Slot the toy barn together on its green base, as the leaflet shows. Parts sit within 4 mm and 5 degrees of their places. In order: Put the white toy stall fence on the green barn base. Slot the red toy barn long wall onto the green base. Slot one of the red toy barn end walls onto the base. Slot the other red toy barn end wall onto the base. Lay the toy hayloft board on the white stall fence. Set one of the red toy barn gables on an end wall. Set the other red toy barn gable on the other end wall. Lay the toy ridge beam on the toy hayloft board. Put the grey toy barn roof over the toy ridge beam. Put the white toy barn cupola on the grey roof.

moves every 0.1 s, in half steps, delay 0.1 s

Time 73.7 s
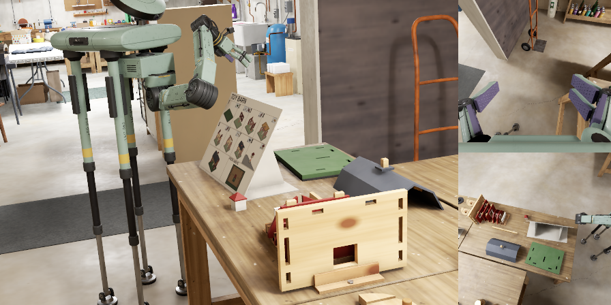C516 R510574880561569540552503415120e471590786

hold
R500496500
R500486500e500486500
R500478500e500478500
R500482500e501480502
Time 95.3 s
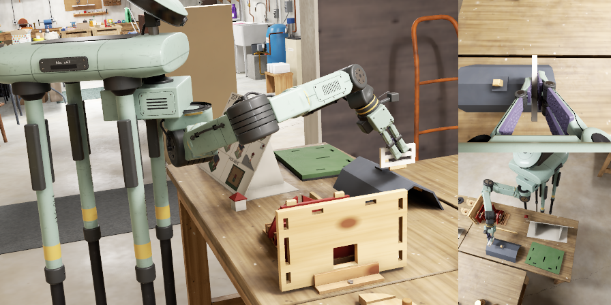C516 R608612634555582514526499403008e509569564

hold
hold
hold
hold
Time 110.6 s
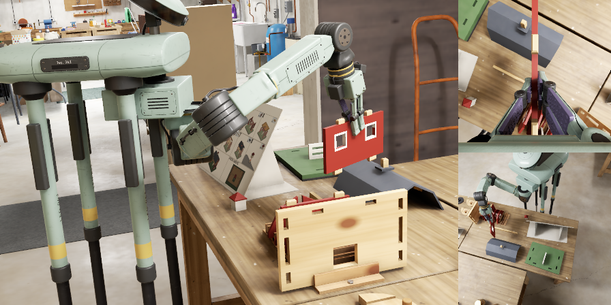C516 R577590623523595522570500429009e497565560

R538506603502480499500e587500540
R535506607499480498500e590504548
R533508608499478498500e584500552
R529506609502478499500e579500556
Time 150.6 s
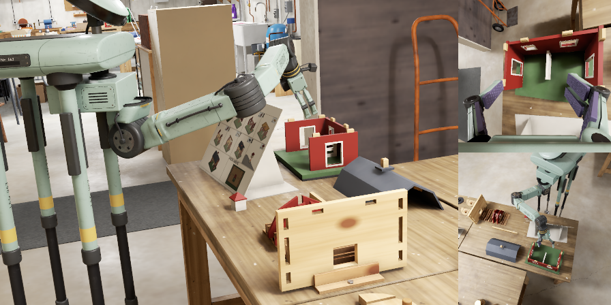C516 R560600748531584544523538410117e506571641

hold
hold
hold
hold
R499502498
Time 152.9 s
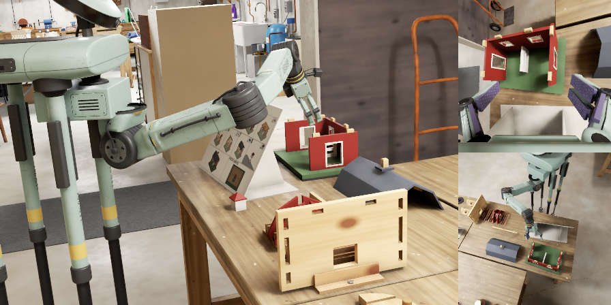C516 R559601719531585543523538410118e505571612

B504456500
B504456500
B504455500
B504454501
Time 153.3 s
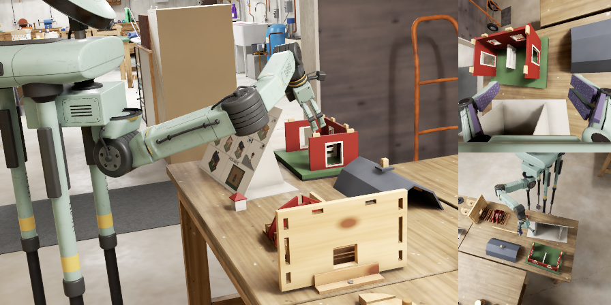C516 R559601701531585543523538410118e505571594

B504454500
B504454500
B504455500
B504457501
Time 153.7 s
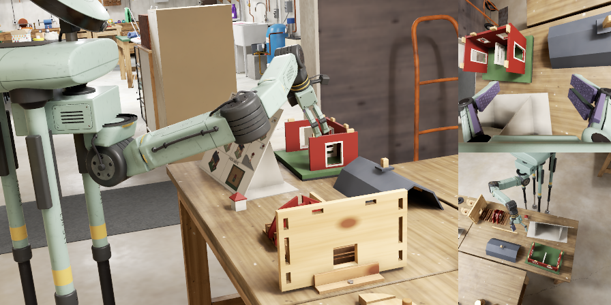C516 R558601681531585543523538410118e504571574

B504458500
B504460500
B503461500
B503463501
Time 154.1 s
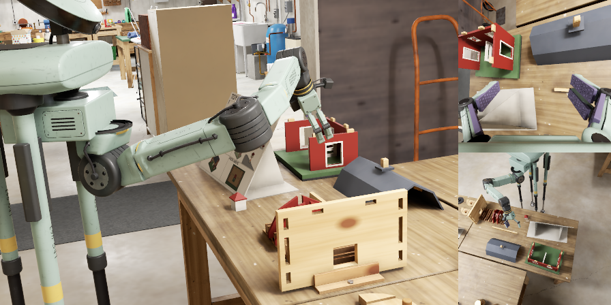C516 R558601661531585544523538410118e504571552

B503466500
B503469500
B503472500
B502475500
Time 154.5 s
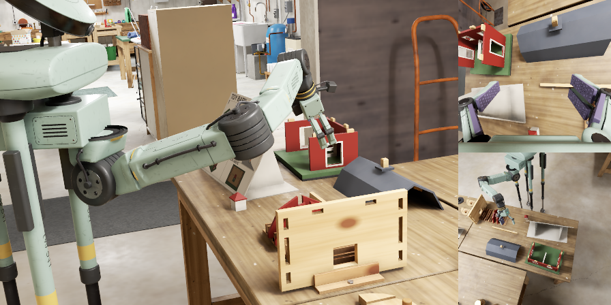C516 R557601647531585544523538410118e504571539

B502479500
B501482500
B501486500
B501490500
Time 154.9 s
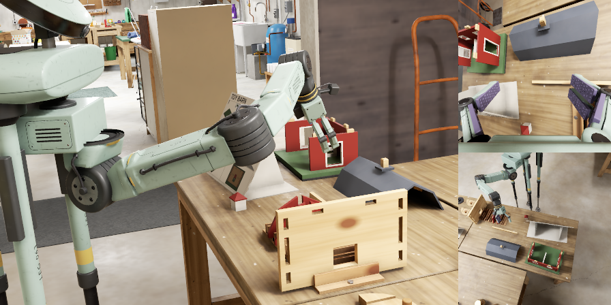C516 R557600639531585544523538410118e503571532

B501494500
hold
hold
hold
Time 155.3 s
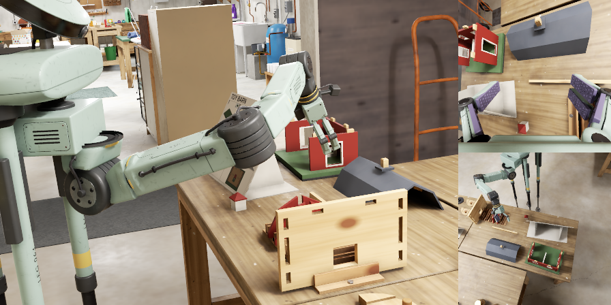C516 R557601636531585544523538410118e503571529

R501498480505500502500
R499494455512498504500
R499490429520496507500
R497488413523496510500
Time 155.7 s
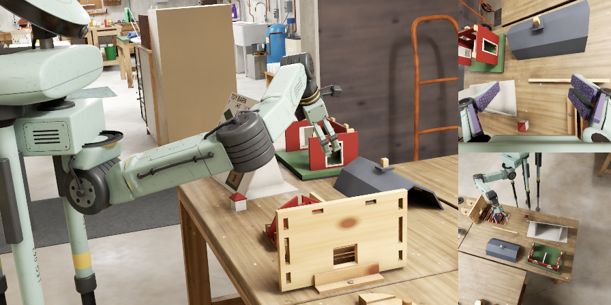C516 R557600630529582549524543413118e501576520

R497486402528496510500
R497484396529496512500
R498484395529496512500
R500484392529494512500
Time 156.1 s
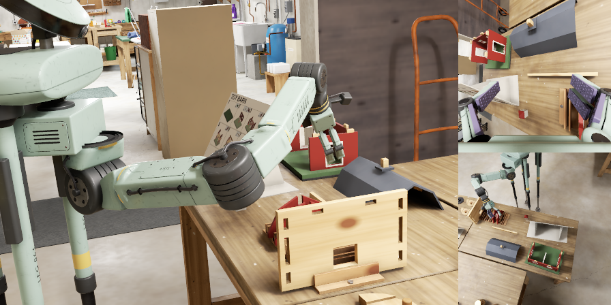C516 R556597613523574563522559422118e495586505

R497484391531494511500
R496484394531494511500
R498486393529496512500
R498486395529496512500e463564472
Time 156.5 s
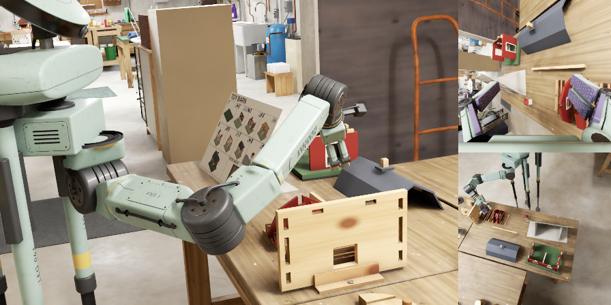C516 R555593587514558580519578440118e482604490

R498486395529494512500e468558480
R498484393531494511500e472550485
R497484391529494512500
R498484393529494512500
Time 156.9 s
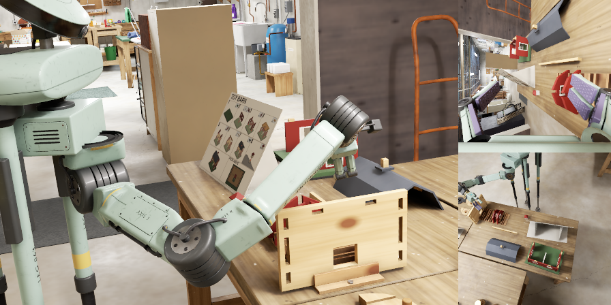C516 R554590565508541591514590458118e476614486

R500488392529494512500
R499492390531494511500
R498500393531494511500
R497512402528496510500
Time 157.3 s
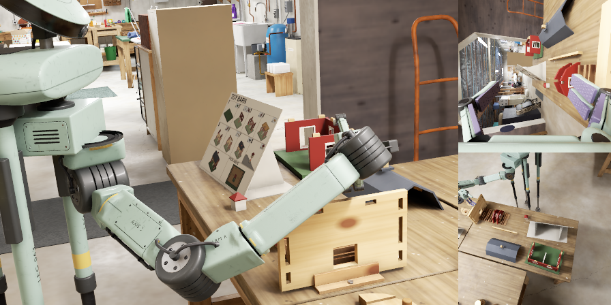C516 R553587542502521598508597479118e473619485

R498538425521496509500
R500566442516496507500
R501590459510498504500
R500598468509498505500
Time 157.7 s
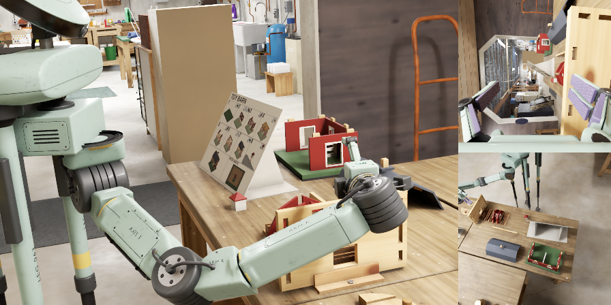C516 R553597527499506600503600494118e471626486

R498600468508498503500
R500596474508498503500
R500574496
R497548519
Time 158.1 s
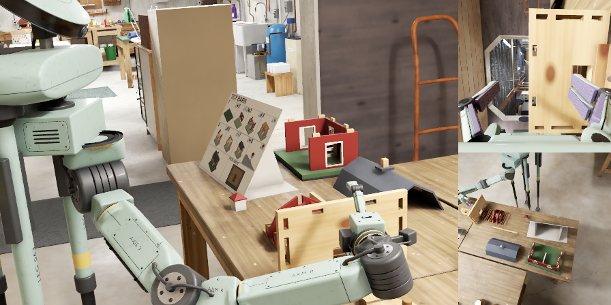C516 R553618521499500600500600500118e470635489

R496524532
R496510534500500500500
R496500523
hold
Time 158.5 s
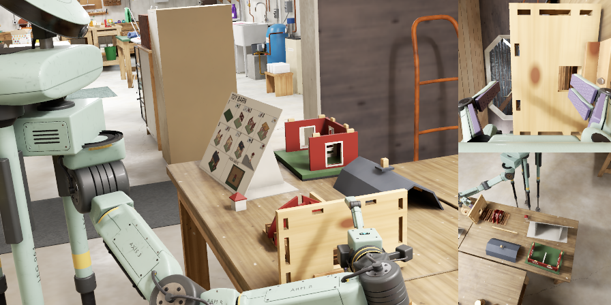C516 R552622527498500600500600500118e468639491

hold
hold
R498500522
R496500543
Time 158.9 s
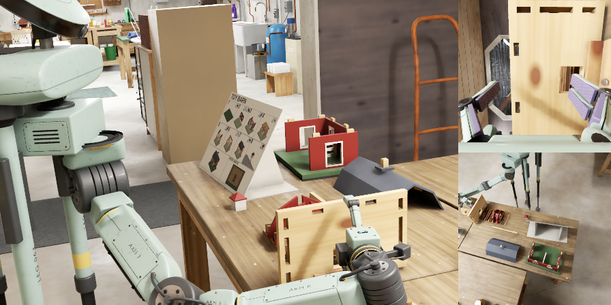C516 R552622528498500600500600500118e468639491

R494502550
R495500541
R498500522
hold
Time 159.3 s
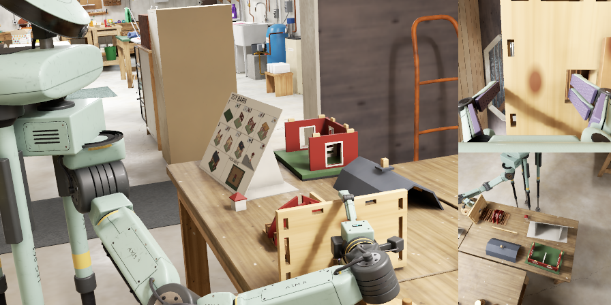C516 R551622537498500600500600500118e466644492

R500500500
R500500500500500500460
R500500500500500500460
R500500500500500500460
R500500500500500500460
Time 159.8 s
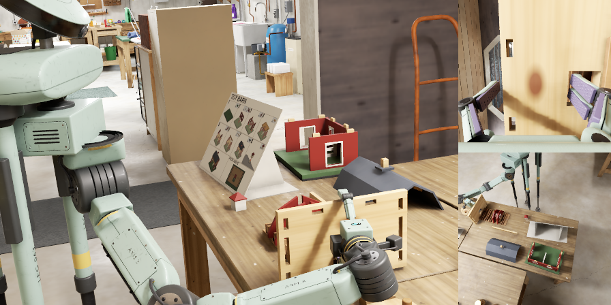C516 R551622538498500600500600500112e466644492

R500500500500500500460
R500500500500500500460
R498498501500500500490
R498498501500500500490
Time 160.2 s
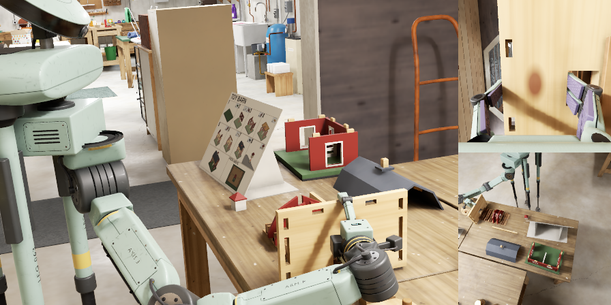C516 R551622538498500600500600500100e466644492

R500498500502500499490
hold
hold
hold
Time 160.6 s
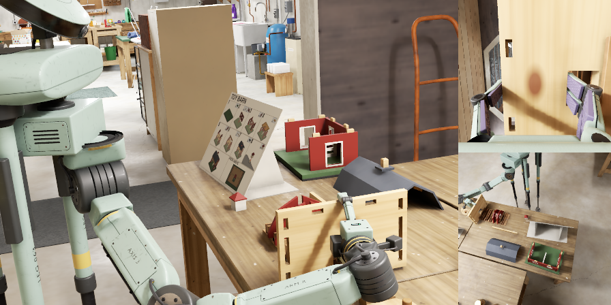C516 R551622538498500600500600500099e466644492

hold
hold
hold
R499496503
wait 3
R498474501
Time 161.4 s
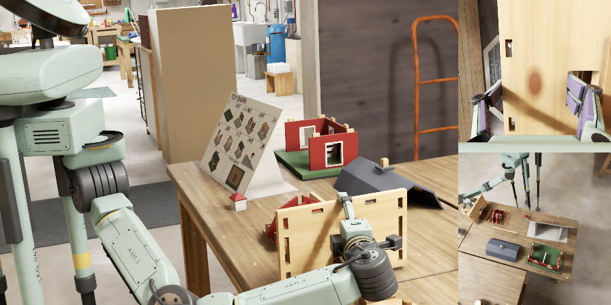C516 R551622538498500600500600500099e466644492

R498448501
R499420503500500500500
R500400504498502501500
R505392511493506505500
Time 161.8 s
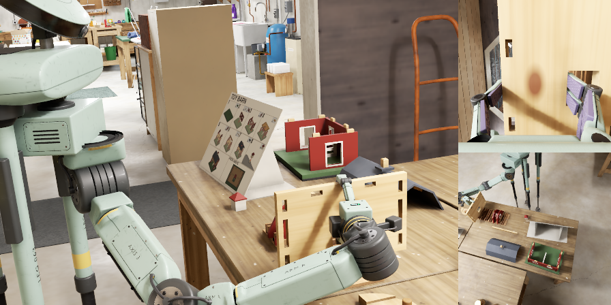C516 R551610538498501600500600499099e467640491

R508388519488510507500
R512390530482516509500
R517392536477520513500
R518394540476524514500
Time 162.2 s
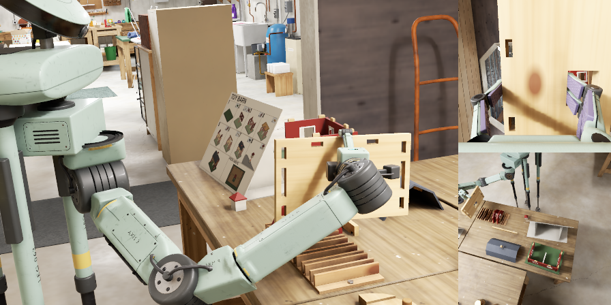C516 R554584544508514599491599486099e470621484

R518396540476524514500
R515400537477522513500
R515410533479520513500
R512430525484516509500
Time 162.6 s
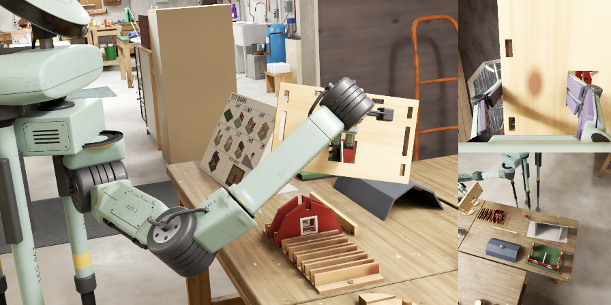C516 R557566551519531593479594474099e472603482

R507454517490510506500
R506476509495506504500
R503490503498502501500
R500498500
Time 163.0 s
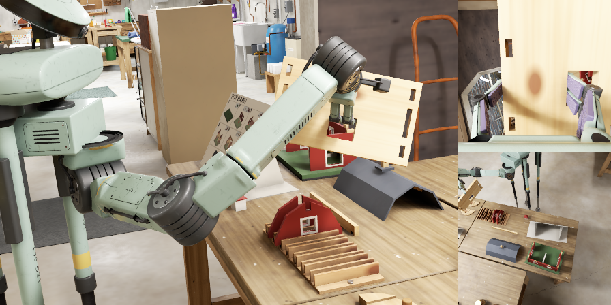C516 R559558554524538589473591468099e474589484

hold
hold
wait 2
R499500498
hold
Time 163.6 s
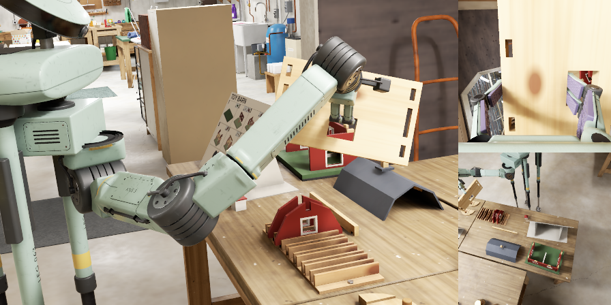C516 R558558554524538589473591469099e474589483

hold
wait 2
B500502500
B500506500
B499509500
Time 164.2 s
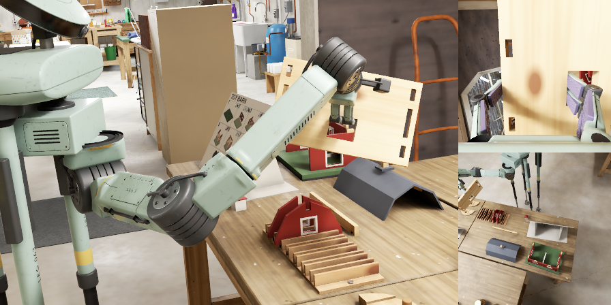C516 R558558554524538589473591469099e474590484

B499512500
B498514500
B498517500
R498498501 B498521500
